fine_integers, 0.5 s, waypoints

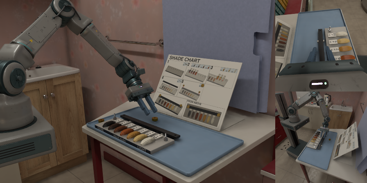R 581 -70 96, 11 -70 -71, -99 -16 1, 31. Base. Camera -50 -1037 510, 49 83 -27, 85 -52 -5
58095,-7024,9576,19199,-16307,7821,3087,0,0,0

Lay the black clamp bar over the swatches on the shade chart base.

57855,-4441,4406,19203,-16300,7813,3086,1,0,-2
